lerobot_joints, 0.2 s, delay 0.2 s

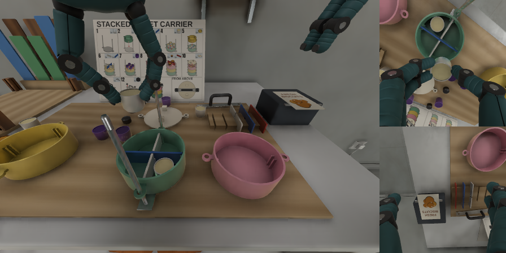R joints 100 79 -80 115 106 -87 -33, 404 -249 224, 0 0 -100, 0 100 0, 126, tips 0 -75 146, 12 74 147, -12 74 147. L joints 91 51 -70 116 -86 90 -156, 374 89 163, 0 0 -100, -49 87 0, 25, tips 0 21 145, 12 -19 146, -12 -23 147. Torso joints 483. Base. Head 0 37. Camera 195 0 233, 80 0 -60, 0 -100 0
{"right_j1.pos": 100.1, "right_j2.pos": 78.7, "right_j3.pos": -79.7, "right_j4.pos": 115.0, "right_j5.pos": 105.6, "right_j6.pos": -86.6, "right_j7.pos": -32.9, "right_grip.pos": 100, "right_thumb_x.pos": 0.0, "right_thumb_y.pos": -74.9, "right_thumb_z.pos": 145.6, "right_index_x.pos": 11.5, "right_index_y.pos": 73.6, "right_index_z.pos": 146.7, "right_middle_x.pos": -11.5, "right_middle_y.pos": 73.6, "right_middle_z.pos": 146.7, "left_j1.pos": 90.9, "left_j2.pos": 51.0, "left_j3.pos": -70.2, "left_j4.pos": 116.4, "left_j5.pos": -86.1, "left_j6.pos": 90.0, "left_j7.pos": -156.5, "left_grip.pos": 20, "left_thumb_x.pos": 0.0, "left_thumb_y.pos": 20.9, "left_thumb_z.pos": 145.4, "left_index_x.pos": 11.5, "left_index_y.pos": -19.2, "left_index_z.pos": 146.3, "left_middle_x.pos": -11.5, "left_middle_y.pos": -22.6, "left_middle_z.pos": 146.6, "t1.pos": 483.3, "forward.pos": 0.0, "left.pos": 0.0, "turn_left.pos": 0.0, "pan.pos": -0.1, "tilt.pos": 37.2}

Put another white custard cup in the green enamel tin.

{"right_j1.pos": 100.1, "right_j2.pos": 78.8, "right_j3.pos": -79.6, "right_j4.pos": 115.1, "right_j5.pos": 105.6, "right_j6.pos": -86.5, "right_j7.pos": -32.9, "right_grip.pos": 100, "right_thumb_x.pos": 0.0, "right_thumb_y.pos": -74.9, "right_thumb_z.pos": 145.6, "right_index_x.pos": 11.5, "right_index_y.pos": 73.6, "right_index_z.pos": 146.8, "right_middle_x.pos": -11.5, "right_middle_y.pos": 73.6, "right_middle_z.pos": 146.8, "left_j1.pos": 85.1, "left_j2.pos": 48.6, "left_j3.pos": -74.4, "left_j4.pos": 116.0, "left_j5.pos": -94.1, "left_j6.pos": 85.9, "left_j7.pos": -156.8, "left_grip.pos": 8, "left_thumb_x.pos": 0.0, "left_thumb_y.pos": 5.0, "left_thumb_z.pos": 139.4, "left_index_x.pos": 11.5, "left_index_y.pos": -7.6, "left_index_z.pos": 142.4, "left_middle_x.pos": -11.5, "left_middle_y.pos": -8.0, "left_middle_z.pos": 141.8, "t1.pos": 483.3, "forward.pos": -0.1, "left.pos": 0.0, "turn_left.pos": 0.0, "pan.pos": -0.1, "tilt.pos": 37.2}
